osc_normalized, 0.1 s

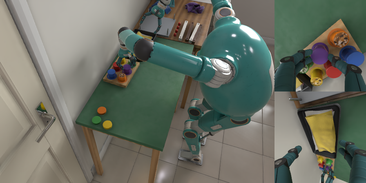R 533 -271 137, 40 32 -86, -92 14 -38, 100, tips 0 -59 146, 12 58 147, -12 57 147. L 561 81 70, -1 -1 -100, 71 70 -2, 38, tips 0 28 145, 12 -28 146, -12 -28 146. Base. Camera 181 1010 1009, 21 -62 -76, -94 -33 1

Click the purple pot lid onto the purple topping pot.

[0.000, 0.000, 0.000, 0.000, 0.000, 0.000, -0.58, 0.000, 0.000, 0.000, 0.000, 0.000, 0.000, 0.000, 0.000, 0.000, 0.001, -0.002, -0.011, 0.000, 0.000, 0.000, 0.63, 0.000, 0.000, 0.000, 0.000, 0.000, 0.000, 0.000, 0.000, 0.000, 0.000, 0.000, 0.000]
